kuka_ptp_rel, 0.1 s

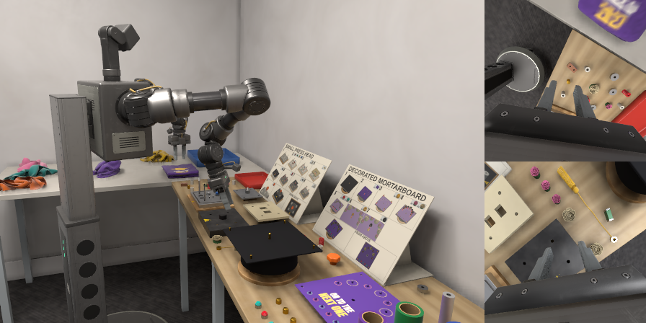R joints 101 28 -143 142 -68 -39 61, 367 -330 121, 26 -22 -94, -67 -75 -1, 50. L joints 99 46 -113 112 -73 0 63, 472 327 167, 0 0 -100, 100 -3 0, 34. Torso joints 825. Base. Camera -355 -1462 611, 55 80 -23, 82 -57 1

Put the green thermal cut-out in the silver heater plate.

R: PTP_REL {A1 -1.29, A2 3.46, A3 0.73, A4 -2.73, A5 -0.58, A6 2.55, A7 4.56}
L: PTP_REL {A1 -0.22, A2 -0.14, A3 -0.05, A4 -0.05, A5 0.12, A6 -0.22, A7 0.09}
SET_torso({t1 2.0})
